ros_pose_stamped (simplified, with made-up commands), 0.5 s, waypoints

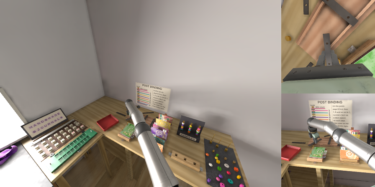R 813 131 41, 21 -11 -97, -97 -17 -19, 18. Base. Camera 24 139 736, 88 -11 -46, -12 -99 0
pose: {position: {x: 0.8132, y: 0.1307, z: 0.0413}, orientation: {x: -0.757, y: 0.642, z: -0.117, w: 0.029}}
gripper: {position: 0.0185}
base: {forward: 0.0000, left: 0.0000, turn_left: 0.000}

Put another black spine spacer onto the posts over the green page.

pose: {position: {x: 0.8010, y: 0.1432, z: 0.0689}, orientation: {x: -0.843, y: 0.532, z: -0.080, w: 0.024}}
gripper: {position: 0.0004}
base: {forward: -0.0004, left: 0.0002, turn_left: 0.000}
